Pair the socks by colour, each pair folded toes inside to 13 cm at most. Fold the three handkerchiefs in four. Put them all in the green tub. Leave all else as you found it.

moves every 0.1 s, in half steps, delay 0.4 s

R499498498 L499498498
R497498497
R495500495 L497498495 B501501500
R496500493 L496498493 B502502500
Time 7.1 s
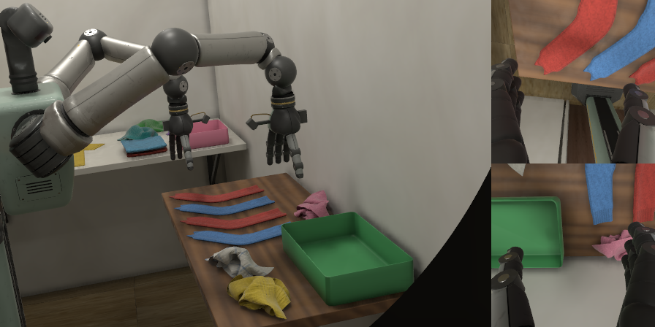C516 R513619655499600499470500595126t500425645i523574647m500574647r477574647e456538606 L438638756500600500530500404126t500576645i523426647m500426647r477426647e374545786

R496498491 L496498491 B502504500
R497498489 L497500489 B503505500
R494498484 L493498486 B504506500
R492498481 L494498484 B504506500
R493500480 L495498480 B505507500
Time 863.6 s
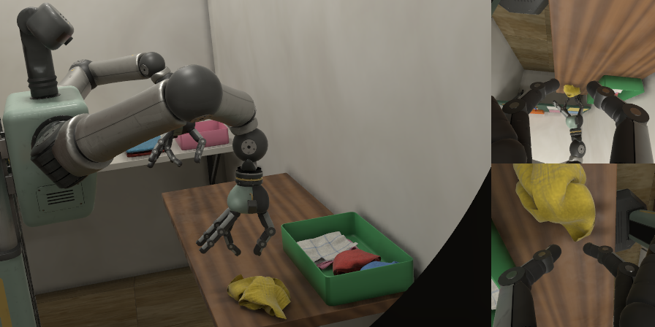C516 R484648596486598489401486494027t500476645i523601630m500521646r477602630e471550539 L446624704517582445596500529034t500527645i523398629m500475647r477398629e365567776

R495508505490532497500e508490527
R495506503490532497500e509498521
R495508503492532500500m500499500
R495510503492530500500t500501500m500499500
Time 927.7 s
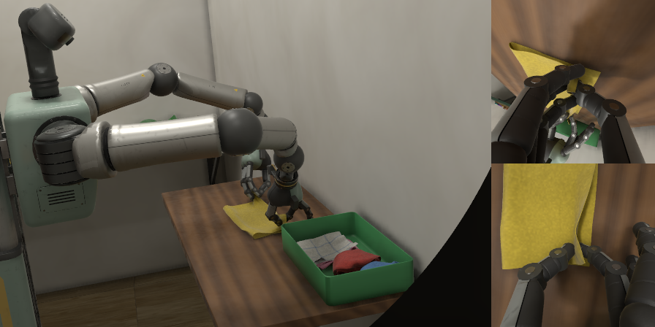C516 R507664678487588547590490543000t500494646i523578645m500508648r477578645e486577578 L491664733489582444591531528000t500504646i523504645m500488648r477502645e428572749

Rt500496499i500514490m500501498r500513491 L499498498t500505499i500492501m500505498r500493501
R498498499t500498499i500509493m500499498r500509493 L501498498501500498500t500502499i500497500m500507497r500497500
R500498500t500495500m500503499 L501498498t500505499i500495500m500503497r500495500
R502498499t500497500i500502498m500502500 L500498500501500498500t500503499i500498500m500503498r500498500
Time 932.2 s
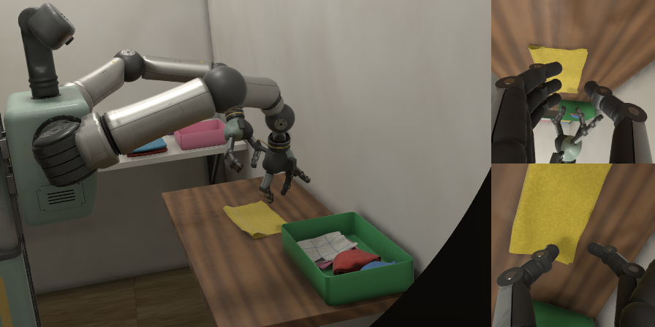C516 R504648687490597524567488574037t500472645i523602629m500527646r477602630e479558604 L484643749514584448595502530029t500524645i523477647m500477647r477477646e398561768

R481494516495466488500t500499500m500501500 L462478513
R480496513494468490500t500497500m500503500 L460478510
R482496514494470492500t500499500m500502500 L458478510t500501500
R484498512493472494500t500497500m500503500 L458478510
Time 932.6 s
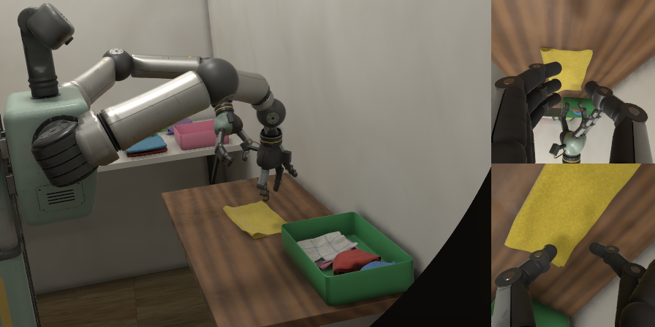C516 R501647691493598518545487588042t500469645i523603629m500529646r477602630e475554612 L477638752517584448595500530030t500525645i523477647m500477647r477477647e390561771

R484500512495474495500t500498500m500501500 L459480508498500499500
R484502512495474495500t500497500m500502500 L459482506
R485502511495474497500t500498500 L459482506i500499500m500499500r500499500
R487502511495476497500t500498500m500502500 L459482506
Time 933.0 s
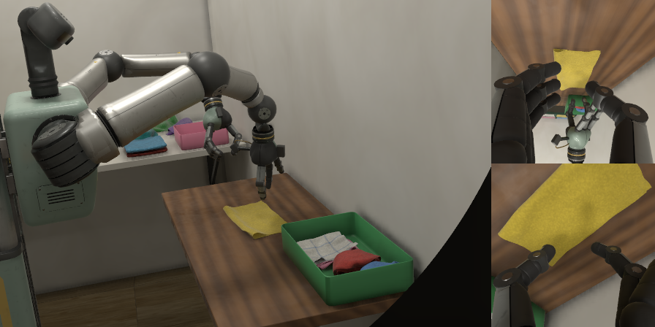C516 R497647695496599512522489597046t500468645i523603629m500531646r477602630e470552619 L469634755517583447595499530031t500525645i523476647m500476647r477477647e382561773

R487504509497478497500 L460484504498502501500
R487506509497478497500m500502500 L462486503
R490506508495478497500t500498500e484520529 L463486501t500501500
R488506505495480497500e487522528 L465486499500500500500
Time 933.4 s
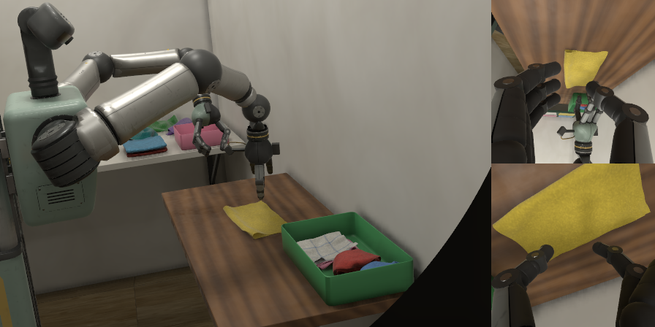C516 R495648698497600507502493600050t500465645i523603629m500533646r477602630e466552626 L460630758517583447595499530032t500526645i523476647m500476647r477476647e374562774

R488506505497482497500m500501500e488518524 L467488500
R493504504497484497500e486514521 L469490498
R493504504496486499500 L472492497
R493504502498488499500 L476492498
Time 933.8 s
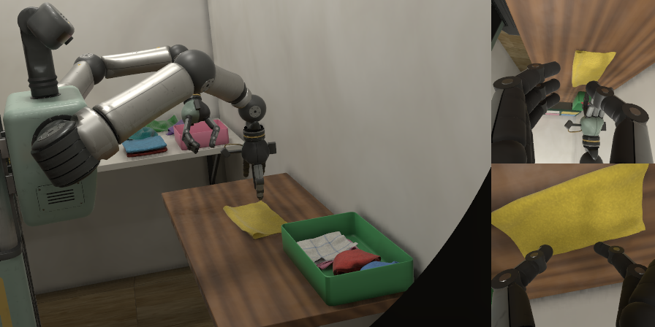C516 R492649700498600503486496599053t500464645i523603629m500535646r477602630e463554630 L452627759517582446596500529033t500526645i523476647m500475647r477476647e367563775

R494504500499490498500e495514513 L480494497498500499500e488498499
R496502499 L488496497
L495496497
hold
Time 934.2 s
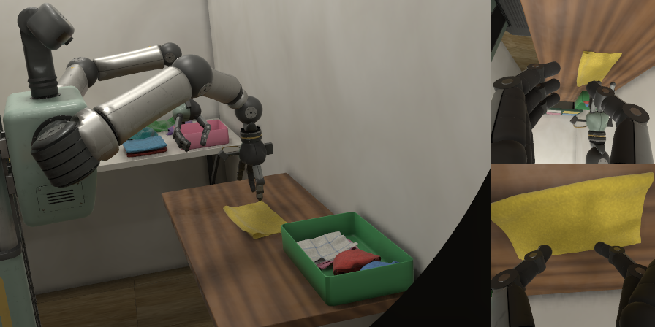C516 R491651702499600500474499597054t500463645i523603629m500535646r477602630e461556634 L446626759517582446596500529033t500526645i523476647m500475647r477476647e362566776

hold
hold
hold
R497496495
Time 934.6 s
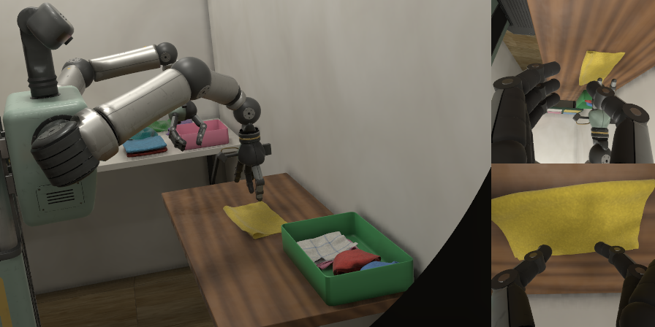C516 R491651702500600500471500596054t500463645i523603629m500535646r477602630e461557634 L444625759517582445596500530033t500527645i523476647m500475647r477476647e360565776

hold
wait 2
R497506495
R497512495
R497518495
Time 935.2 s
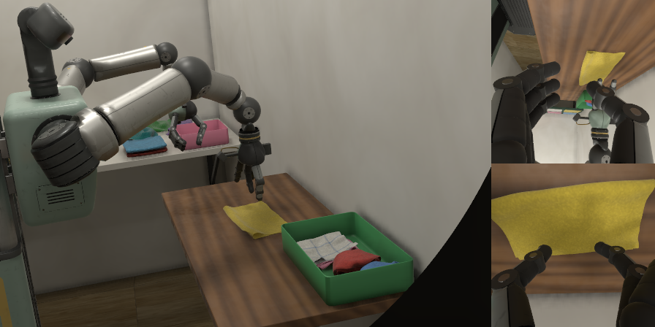C516 R491651702500600500471500596054t500463645i523603629m500535646r477602630e461556634 L444625759517582445596500530033t500527645i523476647m500475647r477476647e361565776

R495522495500498500500
R495526495e505530505
R495528495e508532502
R498526493
R498524493
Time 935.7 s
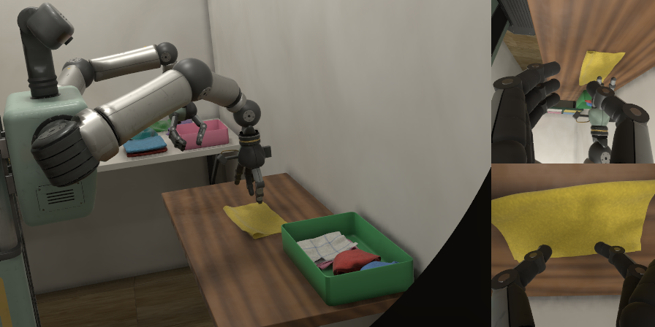C516 R490654702500600500471500596054t500463645i523603629m500535646r477602630e462559634 L444625759517582445596500530033t500527645i523476647m500475647r477476647e361565776

R497524495
R499522498
R499518498
R497516495
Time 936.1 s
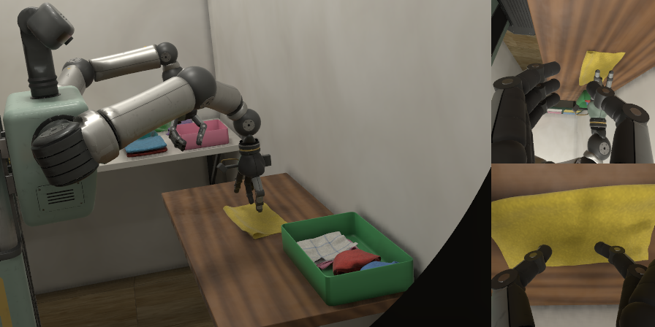C516 R490660701500600500470500595054t500463645i523603629m500535646r477602630e463563634 L444625759517582445596500530033t500527645i523476647m500475647r477476647e361565776

R497512495e501522504
R499506496e501524504
Re499514504
R499500498
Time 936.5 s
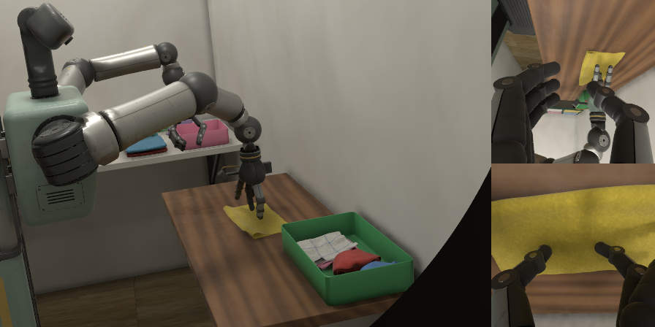C516 R490665701500600500470500595054t500463645i523603629m500535646r477602630e464566634 L444625759517582445596500530033t500527645i523476647m500475647r477476647e361565776

hold
hold
R499498496t500499500m500501500
R499502496
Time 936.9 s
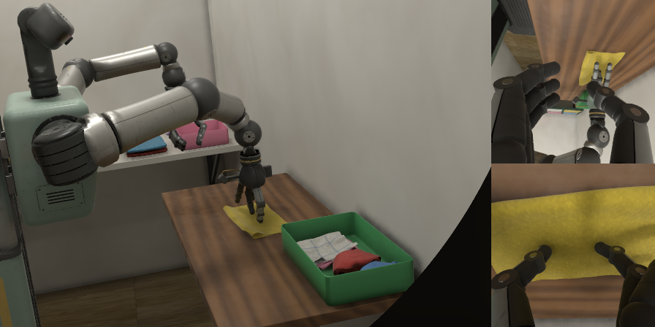C516 R490667701500600500470500595054t500463645i523603629m500535646r477602630e464569634 L444625759517582445596500530033t500527645i523476647m500475647r477476647e361565776

R499504496
R499504498
R499504498t500499500m500501500
R497506497
Rt500499500m500502501
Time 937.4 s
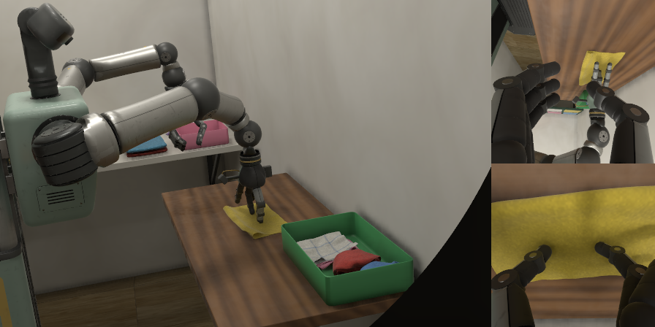C516 R490667701500600500470500595055t500463645i523603629m500536646r477602630e464569634 L444625759517582445596500530033t500527645i523476647m500475647r477476647e361565776

R499508496
Rt500498500m500503501
hold
hold
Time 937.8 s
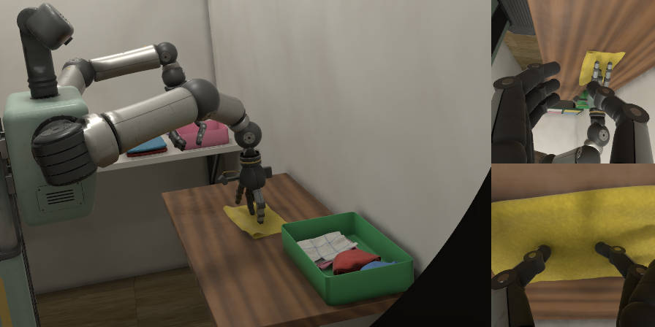C516 R490668701500600500470500595056t500462645i523603629m500535646r477602630e464570634 L444625759517582445596500530033t500527645i523476647m500475647r477476647e361565776

Rm500504501
hold
Rt500498500m500505501
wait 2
R497506497t500503501m500497501
Rt500505501m500496501
Rt500505500m500495500
R497508495t500505500m500495500
Rt500505500m500495500
R497506495t500505500
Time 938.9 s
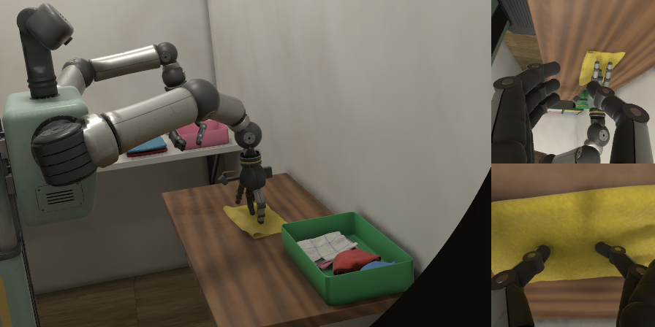C516 R490667701500600500470500595055t500462645i523603629m500535646r477602630e464570634 L444625759517582445596500530033t500527645i523476647m500475647r477476647e361565776

Rt500505500m500495500
Rt500505500
Rt500505500m500496500
Rt500505500m500496501
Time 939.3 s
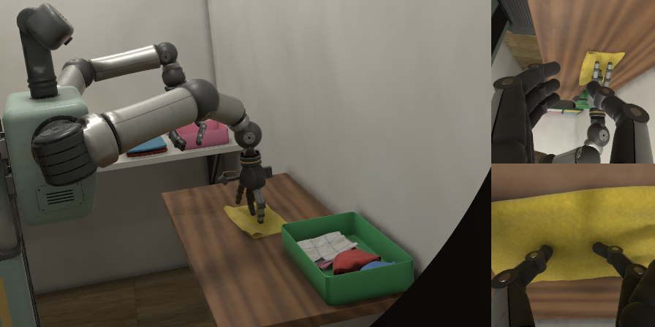C516 R490667701500600500470500595049t500465645i523603629m500532646r477602630e464570634 L444625759517582445596500530033t500527645i523476647m500475647r477476647e361565776

Rt500505500m500496501
Rt500505500m500495500
Rt500505500m500495500
Rt500505500m500495500
